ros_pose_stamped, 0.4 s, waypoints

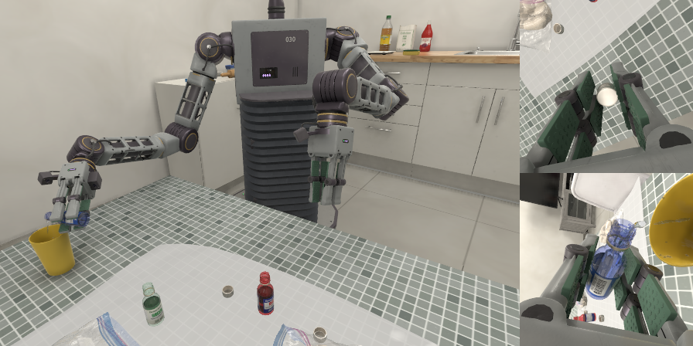R 683 -560 142, 93 16 -34, -34 -3 -94, 30. L 722 3 176, 34 -14 -93, -82 -52 -22, 22. Camera 1274 -177 488, -91 7 -41, 9 100 -3
right_pose: {position: {x: 0.6835, y: -0.5596, z: 0.1420}, orientation: {x: -0.618, y: 0.537, z: -0.364, w: 0.443}}
right_gripper: {position: 0.0299}
left_pose: {position: {x: 0.7225, y: 0.0032, z: 0.1761}, orientation: {x: -0.851, y: 0.490, z: -0.185, w: 0.025}}
left_gripper: {position: 0.0217}

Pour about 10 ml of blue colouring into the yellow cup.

right_pose: {position: {x: 0.6843, y: -0.5604, z: 0.1428}, orientation: {x: -0.612, y: 0.543, z: -0.360, w: 0.448}}
right_gripper: {position: 0.0199}
left_pose: {position: {x: 0.7224, y: 0.0033, z: 0.1761}, orientation: {x: -0.851, y: 0.490, z: -0.185, w: 0.025}}
left_gripper: {position: 0.0119}
